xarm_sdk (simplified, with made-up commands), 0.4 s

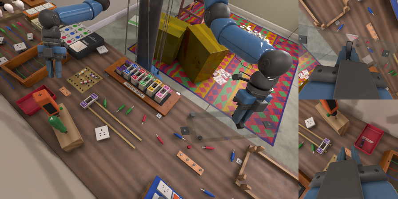R 623 -319 974, 66 12 -74, 20 -98 3, 21. L 709 457 1054, 32 9 -94, 27 -96 0, 18. Base. Camera 1002 107 1529, -53 1 -85, -16 98 11
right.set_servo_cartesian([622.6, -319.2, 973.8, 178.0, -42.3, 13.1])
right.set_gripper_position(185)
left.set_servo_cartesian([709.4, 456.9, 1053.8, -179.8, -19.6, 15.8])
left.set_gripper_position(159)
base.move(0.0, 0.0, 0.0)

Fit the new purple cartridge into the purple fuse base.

right.set_servo_cartesian([586.4, -285.5, 971.6, 178.0, -40.5, 30.9])
right.set_gripper_position(181)
left.set_servo_cartesian([709.2, 456.7, 1055.1, -179.8, -19.7, 15.8])
left.set_gripper_position(0)
base.move(-0.1, 0.0, 0.0)
